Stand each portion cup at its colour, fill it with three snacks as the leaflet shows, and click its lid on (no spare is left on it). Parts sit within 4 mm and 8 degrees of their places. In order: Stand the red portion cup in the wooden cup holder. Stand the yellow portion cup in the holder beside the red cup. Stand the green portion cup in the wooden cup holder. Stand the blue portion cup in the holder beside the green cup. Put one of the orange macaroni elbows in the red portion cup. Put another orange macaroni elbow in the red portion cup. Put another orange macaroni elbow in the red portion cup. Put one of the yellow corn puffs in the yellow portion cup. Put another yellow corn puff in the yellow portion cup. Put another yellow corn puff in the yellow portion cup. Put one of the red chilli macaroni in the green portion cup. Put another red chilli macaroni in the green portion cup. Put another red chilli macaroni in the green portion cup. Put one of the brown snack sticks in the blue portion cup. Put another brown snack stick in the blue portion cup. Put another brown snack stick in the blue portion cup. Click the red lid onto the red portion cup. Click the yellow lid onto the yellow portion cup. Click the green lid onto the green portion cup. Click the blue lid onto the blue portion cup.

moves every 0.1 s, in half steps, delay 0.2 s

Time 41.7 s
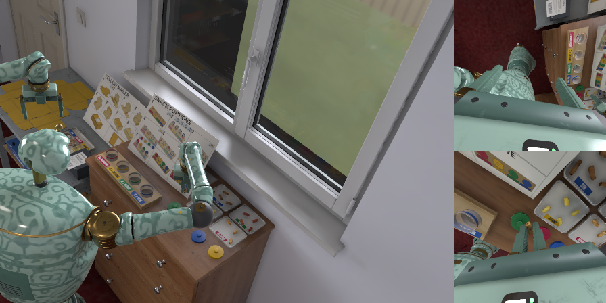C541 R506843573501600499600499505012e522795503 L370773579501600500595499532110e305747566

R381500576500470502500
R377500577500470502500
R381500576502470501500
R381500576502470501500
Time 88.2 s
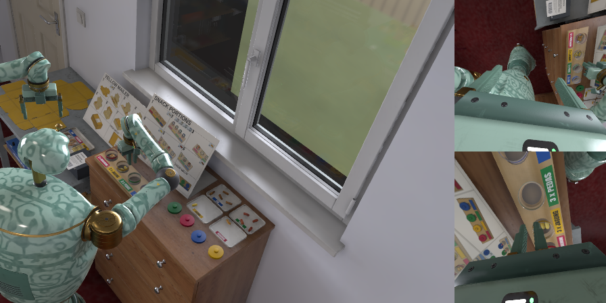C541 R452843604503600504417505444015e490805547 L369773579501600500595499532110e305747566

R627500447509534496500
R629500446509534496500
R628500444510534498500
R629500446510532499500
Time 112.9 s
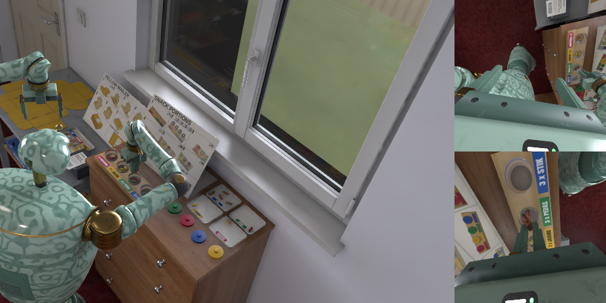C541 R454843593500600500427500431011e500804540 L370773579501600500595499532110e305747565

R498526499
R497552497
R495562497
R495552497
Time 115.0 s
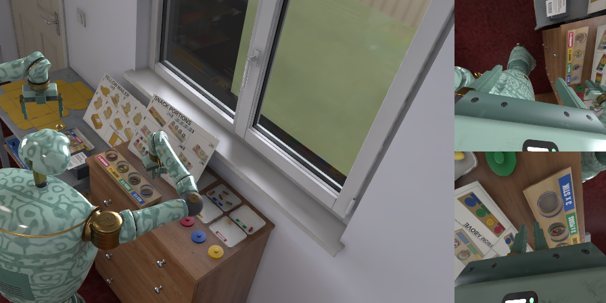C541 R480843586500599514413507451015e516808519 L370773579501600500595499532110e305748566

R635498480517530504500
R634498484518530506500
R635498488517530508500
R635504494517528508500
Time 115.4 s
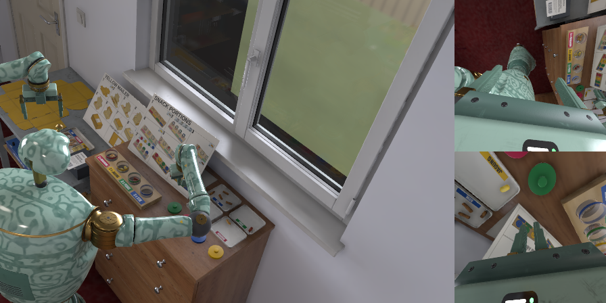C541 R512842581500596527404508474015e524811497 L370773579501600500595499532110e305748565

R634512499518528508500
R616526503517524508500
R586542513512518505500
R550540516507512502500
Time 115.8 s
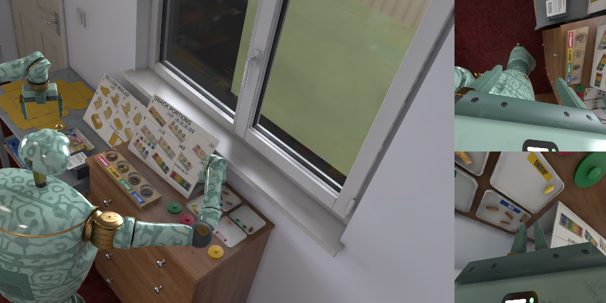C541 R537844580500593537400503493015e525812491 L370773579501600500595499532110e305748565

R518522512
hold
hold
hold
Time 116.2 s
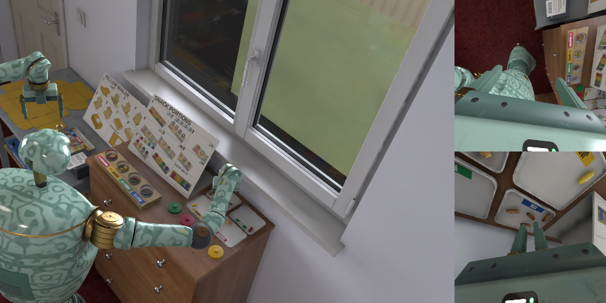C541 R550850582501591542400500502015e524815493 L370773579501600500595499532110e305748565

R500500500
R500504502500500500515
R498520509
R496540517
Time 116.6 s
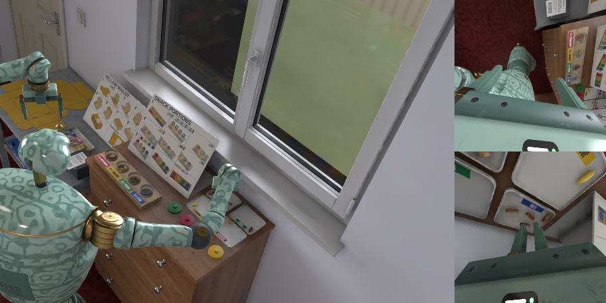C541 R550851582501591542400500502015e524815493 L370773579501600500595499532110e305747565

R498548523
R499544521
R500532515
R500518508
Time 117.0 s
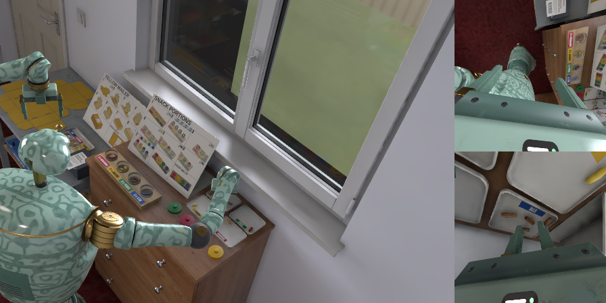C541 R550858586501591542400500502030e523818496 L370773579501600500595499532110e305747565

R499508502
R500502500
hold
hold
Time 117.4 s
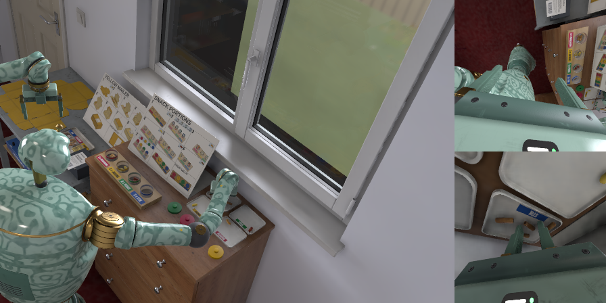C541 R550863588501591542400500502030e523820498 L370773579501600500595499532110e305747565

R500498498500500500478
hold
hold
R500500500
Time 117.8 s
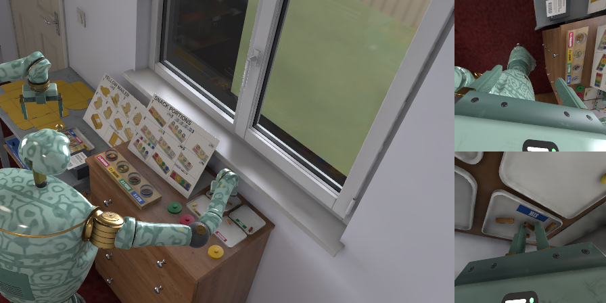C541 R550863588501591542400500502010e523820498 L370773579501600500595499532110e305747565

R500494498
R498468484498498500500
R496436470498494499500
R477416458492486494500
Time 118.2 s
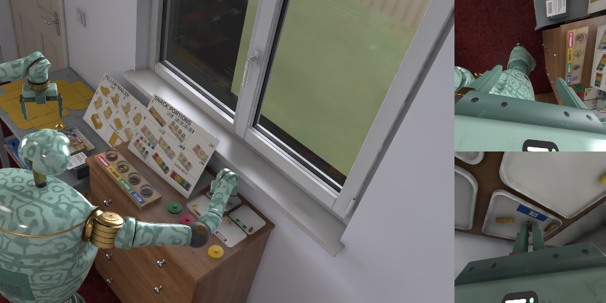C541 R550862587501591542400500502010e523820498 L370773579501600500595499532110e305747565

R450414457485476489500
R417436468481470490500
R390464481479468491500
R376486491479468491500
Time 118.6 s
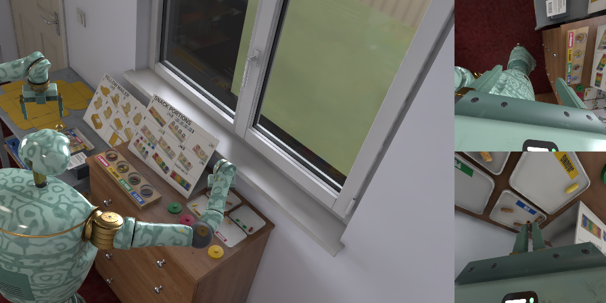C541 R543845579501593536401505489010e525813492 L370773579501600500595499532110e305747565

R371496496480468493500e495486530
R371500498480468495500
R370500498480468495500
R370500498481466497500
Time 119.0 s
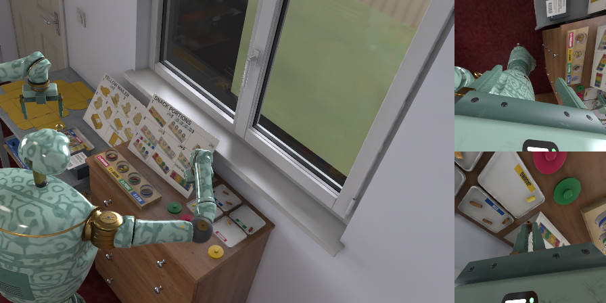C541 R517843577501597522406509466010e524810495 L370773579501600500595499532110e305747566

R369500497481466499500
R371500496481466499500
R375500497481468499500
R392500499485476500500
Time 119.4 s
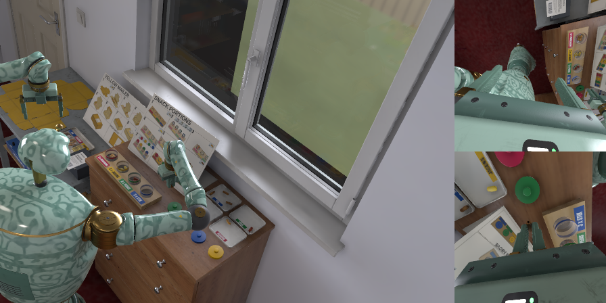C541 R487843577500600507419505442010e520807511 L370773579501600500595499532110e305747566

R413500498492484500500
R450498498
R483498498499498502500
hold
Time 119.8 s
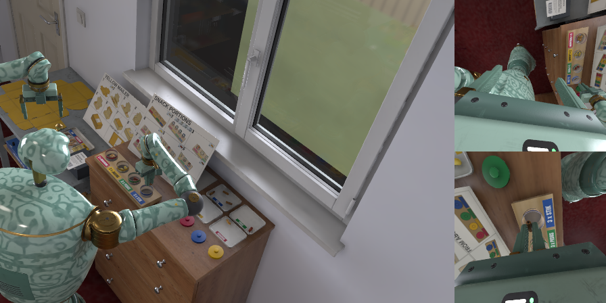C541 R470843576501600500427501432010e515806522 L369773579501600500595499532110e305747566

hold
R499532502
R497562503
R497572503
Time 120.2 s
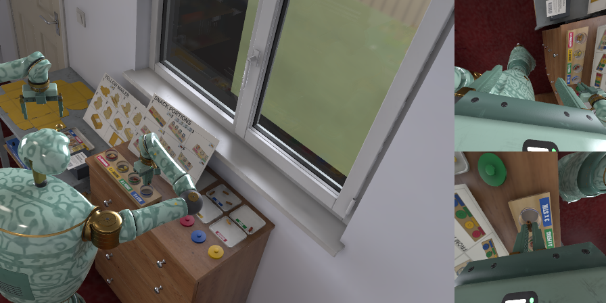C541 R469843577500600500427500432010e514807523 L370773579501600500595499532110e305747566

R497560503
R496536501
R498512499
hold
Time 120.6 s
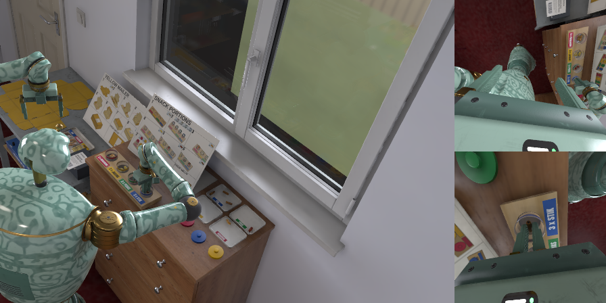C541 R468858577500600500427500432010e513815523 L370773579501600500595499532110e305747566

hold
R500500500500500500505
hold
R500496498
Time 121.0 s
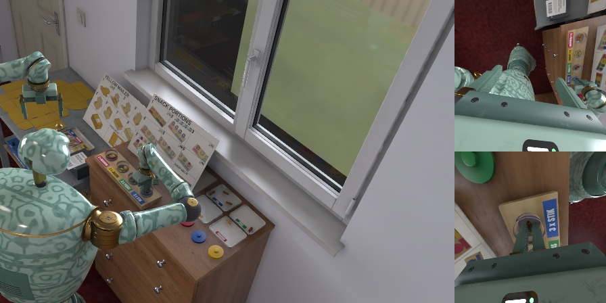C541 R468858577500600500427500432010e513816522 L370773579501600500595499532110e305747566

R503480495
R507462494
R517442496501494496500
R535430499500486492500
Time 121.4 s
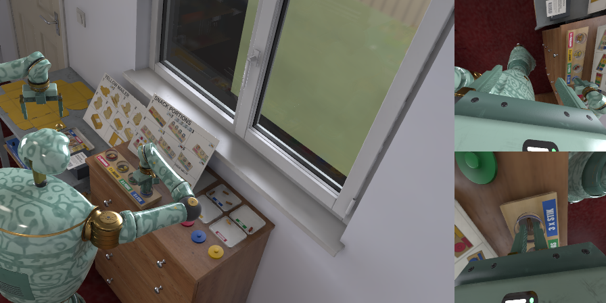C541 R469856577500600500427500432015e514815522 L370773579501600500595499532110e305747566

R575444501497478486500
R615468504496470483500
R637486504495464481500
R644494504495464479500
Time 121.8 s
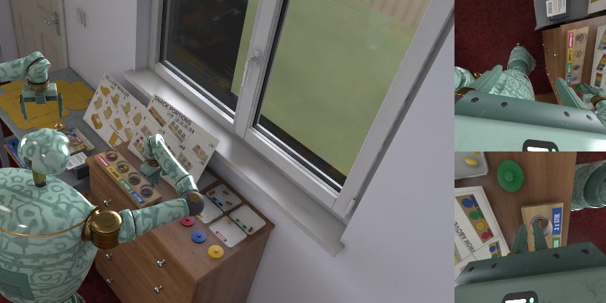C541 R480844577507600499436504423015e516805520 L369773579501600500595499532110e305747566

R642496505495464479500
R641498503493464479500
R641500503490466478500
R642502505490466478500
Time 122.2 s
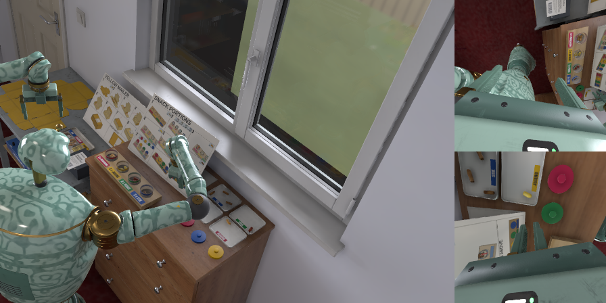C541 R510842578521598499459507409015e519798511 L370773579501600500595499532110e305747566

R640510505488464478500
R635518504488466478500
R612532502491474482500
R582540499495484487500
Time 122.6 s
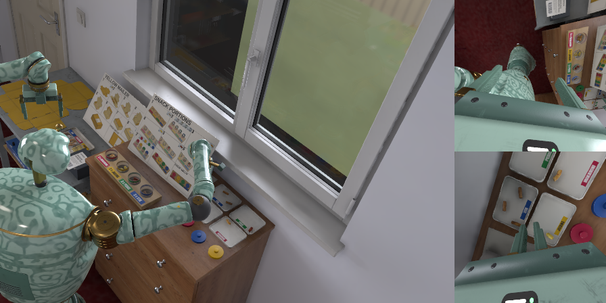C541 R543845579537593498487502401015e520797509 L370773579501600500595499532110e305747566

R545528499496492493500
R515510500499496496500
hold
hold
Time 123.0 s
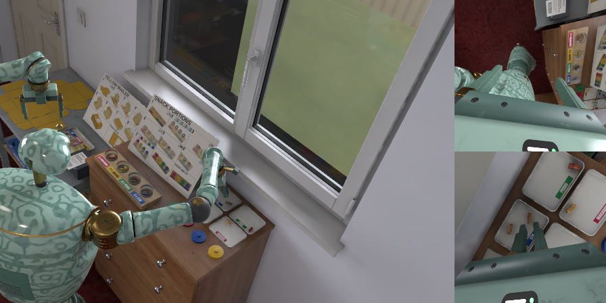C541 R554850579541591497495499400015e520800509 L370773579501600500595499532110e305747566

R511522501500498500506
R521544501500496500500
R525552500
R520544499
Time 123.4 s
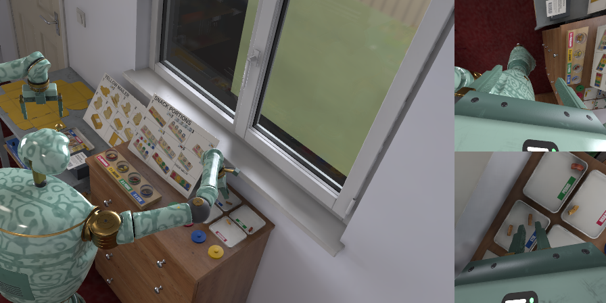C541 R556853579542591498496499400021e520801509 L369773579501600500595499532110e305747566

R514532498
R510520499
R506510499
hold
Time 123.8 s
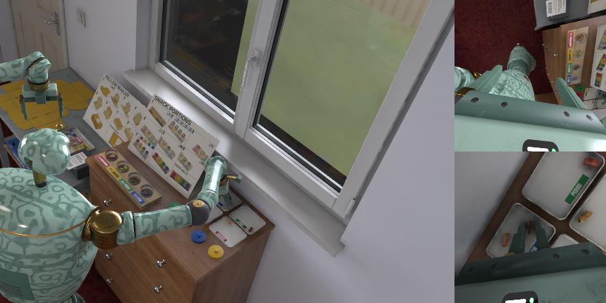C541 R560862579542591498497499400021e520805510 L370773579501600500595499532110e305747566

hold
hold
R498498500500500500487
hold
hold
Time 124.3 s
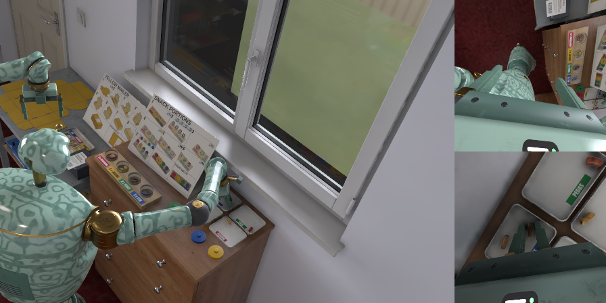C541 R560863579542591498497500400021e520806510 L370773579501600500595499532110e305747566

hold
R491482498
R477452500502502501500
R455424501505510505500
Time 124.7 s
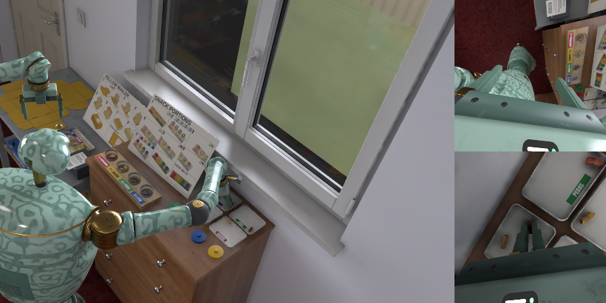C541 R560863580542591498497500400009e520806511 L370773579501600500595499532110e305747566

R430414500509520512500
R407428499510528516500
R385452496511532518500
R375476495509532520500
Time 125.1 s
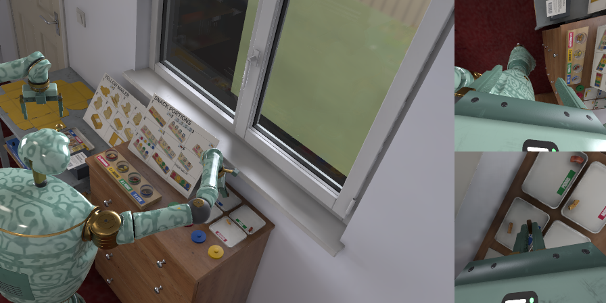C541 R551849580538592499490504401010e521800508 L370773579501600500595499532110e305747566

R370490494509532520500
R366498493507532521500
R364502494507534519500
R367502495505534519500
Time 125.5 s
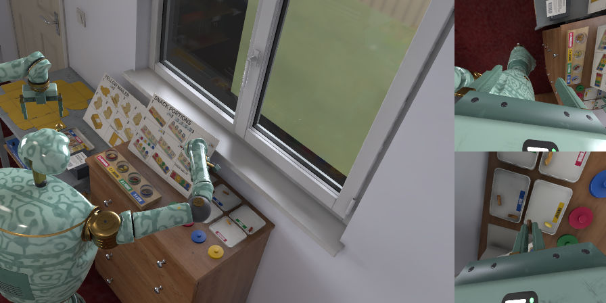C541 R522842579525597500464509407010e521798508 L370773579501600500595499532110e305747566

R367502495504532522500
R366502493504532522500
R364500494503534520500
R377500495500530516500
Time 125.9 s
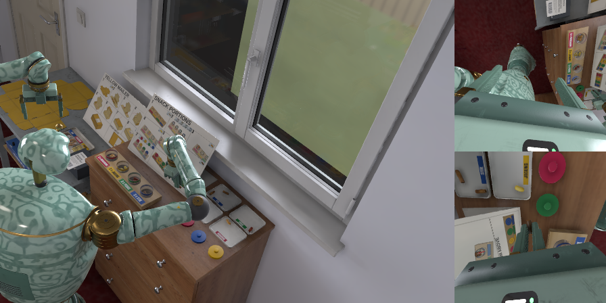C541 R498843578513599500445507417010e519800513 L370773579501600500595499532110e305747566

R398500495500520515500e481516538
R429502496501512510500
R466500496
hold
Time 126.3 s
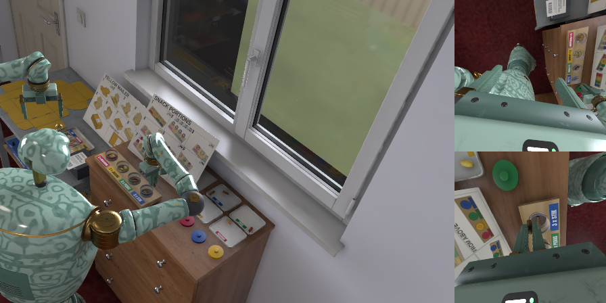C541 R473843577502600500429501430010e515805521 L369773579501600500595499532110e305747566

hold
hold
R502526501
R504554501
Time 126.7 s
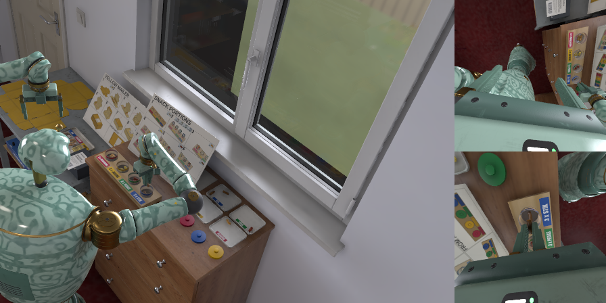C541 R469843576500600500427500432010e514806523 L370773579501600500595499532110e305747566

R504564499
R504552499
R502530500
hold
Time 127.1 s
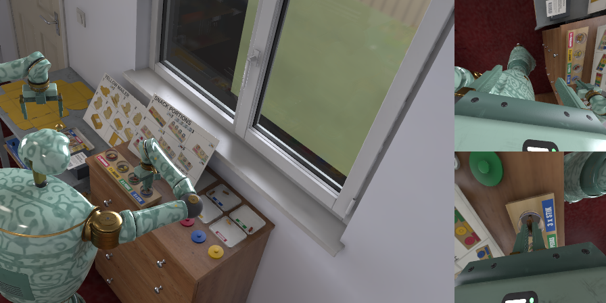C541 R470852577500600500427500432010e514811522 L370773579501600500595499532110e305747566

hold
hold
R500500500500500500505
hold
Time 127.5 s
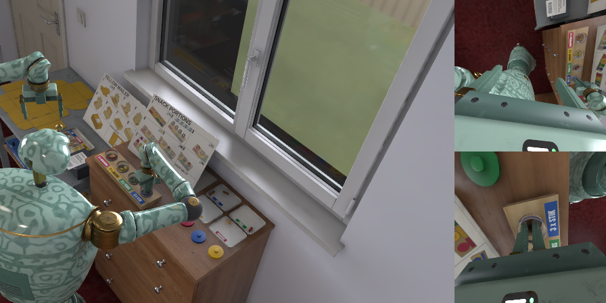C541 R470856577500600500427500432010e514813521 L370773579501600500595499532110e305747566

hold
R500498498
R498488499
R495470497
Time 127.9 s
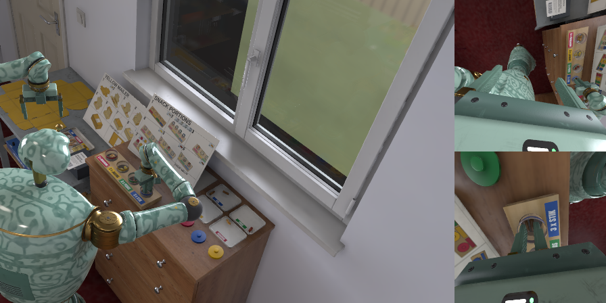C541 R470856577500600500427500432015e514813521 L370773579501600500595499532110e305747566

R503454497
R524440496
R562446492
R602468488
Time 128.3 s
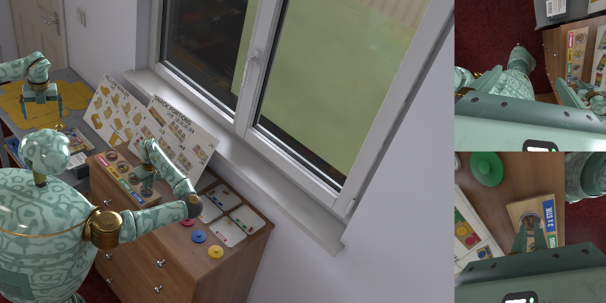C541 R470849577500600500427500431015e515810522 L369773579501600500595499532110e305747566

R614488487501490498500
R603496492507470494500
R582498499510450491500
R569498503512440489500
